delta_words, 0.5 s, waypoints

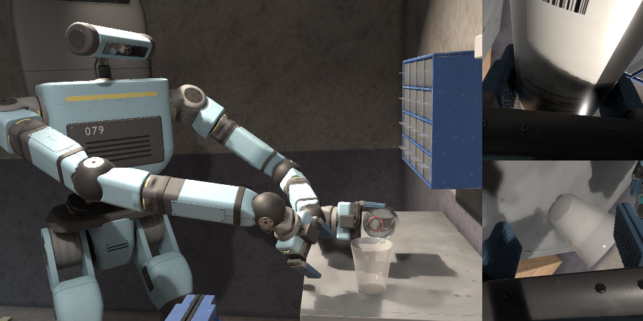R 157 391 973, 66 70 25, 45 -64 62, 94. L 327 359 1067, 92 0 -39, 11 -96 26, 75. Camera 1376, -1 17 99, 100 6 0

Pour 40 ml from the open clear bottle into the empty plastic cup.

R left 1 up 1 tipaway 0 L left 2 up 9 away 2 tipaway 4 tipright 2 close 10
